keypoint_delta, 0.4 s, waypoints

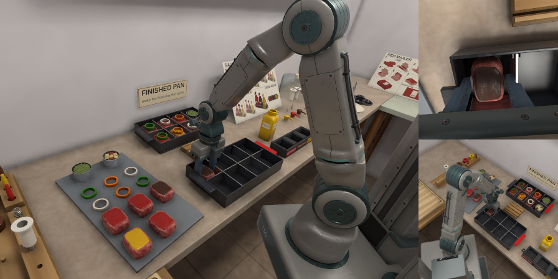R 49 539 667, 0 100 0, 72 0 69, 53. Base. Camera 578, 6 53 85, 99 -12 0

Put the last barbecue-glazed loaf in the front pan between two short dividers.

R498467498500499499500500499 B500500500
